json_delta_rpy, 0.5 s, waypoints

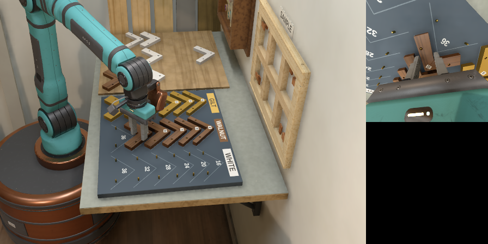R 362 -529 47, 0 0 -100, -62 78 0, 35. Camera 254 -1600 946, 18 76 -62, 97 -23 0

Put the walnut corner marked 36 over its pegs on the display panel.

{"arm": {"position": {"x": -13.4, "y": 75.0, "z": 30.0}, "rotation": {"roll": -0.2, "pitch": -0.3, "yaw": 0.0}, "grip": 0.42}}
